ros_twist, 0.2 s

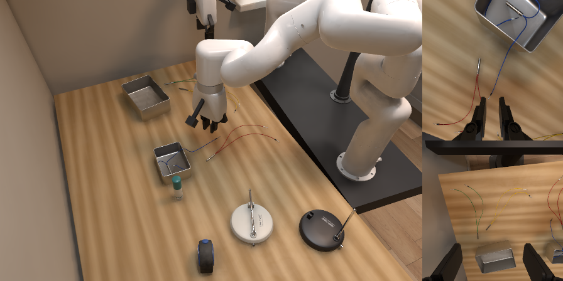R 424 -184 248, 0 0 -100, 0 100 0, 89. L 504 114 104, 1 0 -100, 61 -79 1, 20. Camera 722 800 817, -21 -64 -74, -95 31 0

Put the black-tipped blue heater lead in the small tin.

right_twist: {linear: {x: 0.000, y: 0.000, z: 0.000}, angular: {x: 0.00, y: 0.00, z: 0.00}}
right_gripper: {position: 0.089}
left_twist: {linear: {x: -0.091, y: -0.042, z: -0.070}, angular: {x: 0.02, y: 0.03, z: -1.05}}
left_gripper: {position: 0.020}
